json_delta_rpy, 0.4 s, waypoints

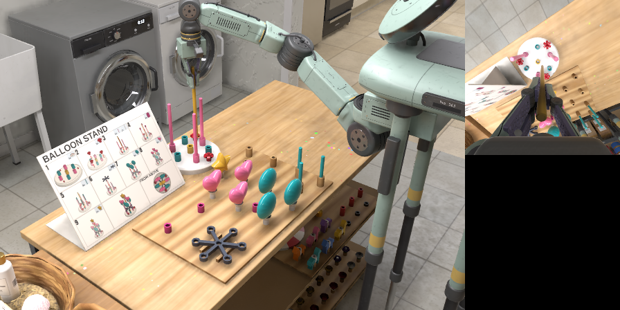R 809 140 306, -1 0 -100, -50 -86 0, 8. Base. Camera -307 1350 1068, 52 -66 -54, -79 -62 -1

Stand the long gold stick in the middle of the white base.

{"arm": {"position": {"x": 17.9, "y": 12.2, "z": -29.2}, "rotation": {"roll": -0.3, "pitch": -1.0, "yaw": -0.3}, "grip": 0.00}, "base": {"forward": 0.1, "left": 0.1, "turn_left": 0.0}}
